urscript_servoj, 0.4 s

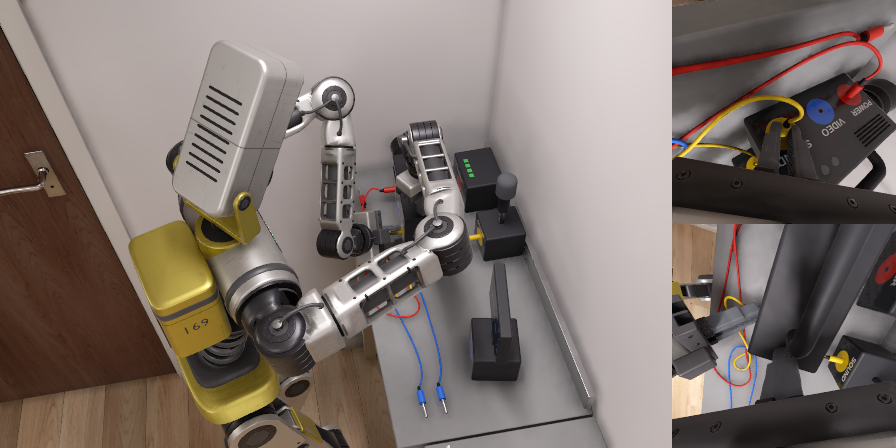R joints 99 1 -101 72 -78 83 -32, 463 53 997, 0 0 -100, 98 20 0, 0. L joints 101 1 -136 122 -140 93 -81, 411 87 910, 79 24 -57, 28 69 66, 10. Torso joints 440. Base. Camera -77 -821 2186, 23 60 -77, 89 -44 -8
servoj([1.7275, 0.0152, -1.7589, 1.2534, -1.3626, 1.4505, -0.5597]) # right
rq_move(255) # right
servoj([1.7551, 0.0259, -2.3818, 2.1371, -2.4392, 1.6257, -1.4189]) # left
rq_move(232) # left
set_torso([0.440])
set_base([0.000, 0.000, 0.0000])

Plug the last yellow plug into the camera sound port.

servoj([1.7006, 0.0028, -1.7639, 1.2449, -1.3401, 1.4570, -0.5857]) # right
servoj([1.7606, 0.0251, -2.3891, 2.1282, -2.4707, 1.6290, -1.4156]) # left
rq_move(255) # left
